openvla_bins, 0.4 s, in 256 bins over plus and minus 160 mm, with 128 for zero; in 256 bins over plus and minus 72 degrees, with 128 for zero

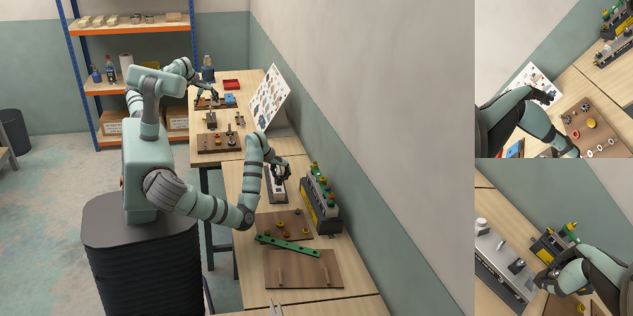R 169 77 1485, 2 84 54, 100 -4 3, 17, tips 12 25 104, 17 54 105, 3 54 105. L -144 -264 1738, 1 84 55, -96 16 -22, 81, tips 13 10 103, 18 -89 104, 3 -90 105. Base. Camera 1002, -1 -83 -55

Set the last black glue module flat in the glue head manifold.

129 132 131 129 128 129 6 128 128 128 128 128 128 128 128 128 128 128 128 128 128 128 255 128 128 128 128 128 128 128 128 128 128 128 128
